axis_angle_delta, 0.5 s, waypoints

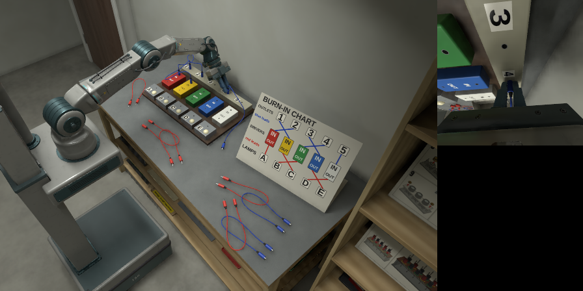R 771 -90 67, 2 -60 -80, 100 4 0, 11. Base. Camera -138 -1042 1164, 44 49 -75, 74 -67 -1

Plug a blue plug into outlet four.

position: 0.0 0.0 0.0; rotation: 0.94 -0.34 0.01 0.7; gripper: 2.8
base: 0.0 0.0 0.0
